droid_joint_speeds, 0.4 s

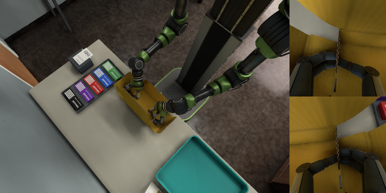R joints -1 -12 100 43 -63 69, 498 -153 824, 53 -4 -85, -3 -100 3, 0, tips 0 -5 126, 12 9 129, -12 8 131. L joints -17 -10 98 36 -54 83, 499 67 824, 53 4 -85, 1 -100 -3, 0, tips 0 5 126, 12 -9 129, -12 -8 131. Torso joints 695. Base. Camera 712 186 1943, -24 -23 -94, -72 69 2

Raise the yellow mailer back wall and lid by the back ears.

[0.00, -0.02, 0.03, 0.00, -0.01, 0.01, 1.00, 0.000, -0.036, 0.019, 0.000, 0.045, 0.024, 0.000, 0.047, 0.035, -0.01, 0.00, 0.00, 0.00, 0.00, 0.01, 1.00, 0.000, 0.000, 0.000, 0.000, 0.000, 0.000, 0.000, 0.000, 0.000, 0.000, 0.000, 0.000, 0.002]
